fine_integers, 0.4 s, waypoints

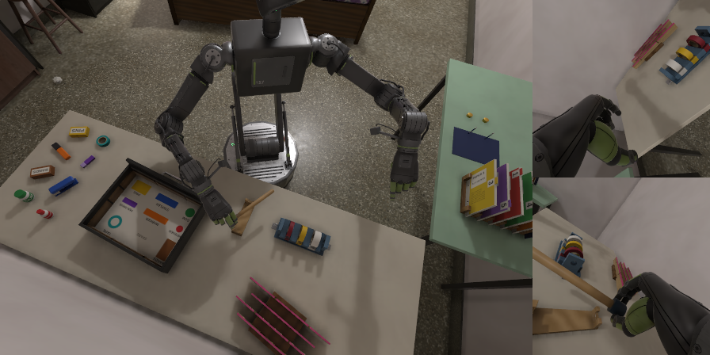R 625 -228 105, 37 19 -91, 78 47 42, 22, tips 15 27 124, 23 64 125, 6 64 125, -10 42 56, -22 42 51. L 623 336 233, 29 21 -93, -86 49 -16, 49, tips 15 -4 125, 15 -90 125, 6 -44 75, -10 -41 66, -22 -39 59. Base. Camera 882 -185 1024, -40 11 -91, 15 99 5
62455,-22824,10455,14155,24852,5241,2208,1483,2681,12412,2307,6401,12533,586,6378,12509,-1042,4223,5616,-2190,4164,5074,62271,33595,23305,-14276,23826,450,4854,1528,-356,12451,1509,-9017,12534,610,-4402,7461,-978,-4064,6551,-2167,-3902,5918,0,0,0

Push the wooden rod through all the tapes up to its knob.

59147,-23277,11417,18920,20827,4505,748,1719,5059,11639,2221,5247,12116,564,5280,12025,-1063,4245,5593,-2135,4119,5156,62285,33604,23293,-14278,23826,448,4888,1538,-373,12446,1512,-9036,12533,607,-4330,7538,-982,-4054,6531,-2139,-3907,5882,1,1,3
